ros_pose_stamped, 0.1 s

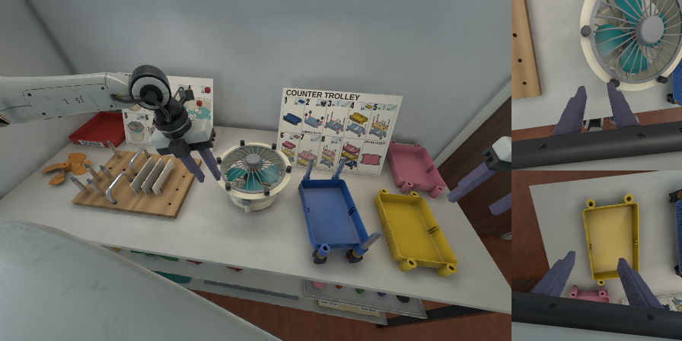R 588 -356 199, 0 0 -100, 0 100 0, 75. L 415 286 189, 12 -19 -97, 35 -91 22, 38. Base. Head 23 48. Camera 143 31 599, 62 26 -74, 39 -92 0
right_pose: {position: {x: 0.5876, y: -0.3559, z: 0.1986}, orientation: {x: 0.000, y: -1.000, z: -0.002, w: 0.002}}
right_gripper: {position: 0.0754}
left_pose: {position: {x: 0.4150, y: 0.2862, z: 0.1886}, orientation: {x: 0.977, y: 0.184, z: 0.041, w: 0.104}}
left_gripper: {position: 0.0378}
base: {forward: 0.0000, left: 0.0000, turn_left: 0.000}
head: {pan: 0.401, tilt: 0.837}

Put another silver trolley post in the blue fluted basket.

right_pose: {position: {x: 0.5876, y: -0.3562, z: 0.1986}, orientation: {x: 0.000, y: -1.000, z: -0.002, w: 0.002}}
left_pose: {position: {x: 0.4105, y: 0.3384, z: 0.1837}, orientation: {x: 0.963, y: 0.250, z: 0.021, w: 0.098}}
base: {forward: 0.0001, left: 0.0000, turn_left: 0.000}
